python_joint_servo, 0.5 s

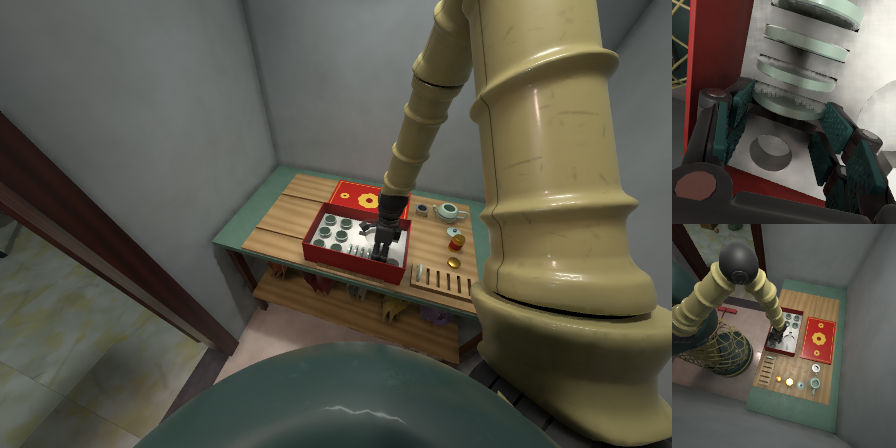R joints 136 8 -6 125 8 -20 -75, 539 -283 82, -15 9 -98, 83 -52 -18, 62. Torso joints 644. Base. Head -14 47. Camera 128 -20 732, 67 -17 -73, -25 -97 0
arm.servo_j([2.373, 0.131, -0.106, 2.190, 0.144, -0.342, -1.317])
arm.gripper.move(0.062)
torso.move(0.644)
base.move(0.000, 0.000, 0.000)
head.move(-0.249, 0.813)

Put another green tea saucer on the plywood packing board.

arm.servo_j([2.465, 0.106, -0.123, 2.211, 0.159, -0.416, -1.324])
arm.gripper.move(0.052)
head.move(-0.246, 0.813)
